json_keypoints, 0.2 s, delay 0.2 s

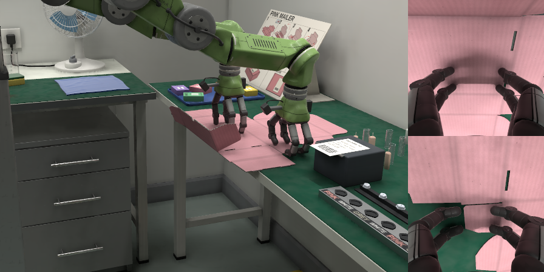R 613 -160 756, -1 10 -99, -2 99 11, 47, tips 18 -32 131, 18 31 131, -18 31 131, -18 -31 131. L 537 47 770, 1 0 -100, 0 100 0, 80, tips 18 48 147, 18 -48 146, -18 -47 146, -18 48 147. Base. Camera -136 -1403 1281, 36 87 -32, 93 -38 2
{"right": {"points": [614.4, -172.3, 875.0, 613.5, -193.0, 752.2, 611.9, -126.6, 759.2], "thumb": [18.4, -31.5, 131.0], "index": [18.4, 31.3, 130.8], "middle": [-18.4, 31.0, 130.6], "ring": [-18.4, -31.2, 130.5]}, "left": {"points": [535.8, 47.2, 890.2, 537.2, 96.7, 770.1, 537.5, -2.8, 770.4], "thumb": [18.5, 47.9, 146.6], "index": [18.4, -47.7, 146.2], "middle": [-18.4, -47.1, 146.5], "ring": [-18.4, 48.1, 146.5]}, "base": [0.0, 0.0, 0.000]}

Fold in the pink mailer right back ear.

{"right": {"points": [614.6, -160.8, 868.5, 614.3, -181.8, 745.7, 612.7, -115.1, 752.6], "thumb": [18.4, -31.6, 130.9], "index": [18.4, 32.0, 130.8], "middle": [-18.4, 31.5, 131.0], "ring": [-18.4, -31.7, 130.9]}, "left": {"points": [533.3, 48.9, 876.0, 533.5, 99.6, 756.0, 533.5, -1.9, 756.0], "thumb": [18.4, 47.9, 146.6], "index": [18.4, -49.5, 147.4], "middle": [-18.4, -47.8, 146.5], "ring": [-18.4, 47.2, 148.1]}, "base": [0.0, -0.1, 0.000]}
